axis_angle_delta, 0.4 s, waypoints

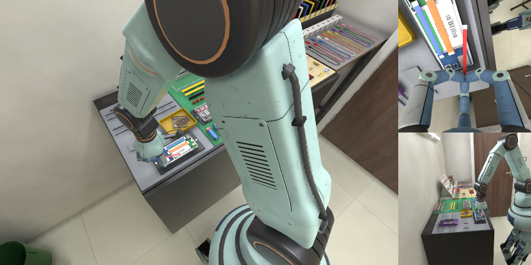R 360 112 47, -2 -2 -100, -66 75 -1, 1, tips 0 -9 132, 8 5 133, -6 4 132. Camera 29 169 643, 47 -33 -82, -57 -82 0

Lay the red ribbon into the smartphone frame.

position: -1.3 -4.4 -1.1; rotation: -0.05 0.07 1.00 18.0; gripper: 0.0; thumb: 0.0 0.3 -0.2; index: -0.4 -0.4 -0.4; middle: 0.4 -0.1 -0.3
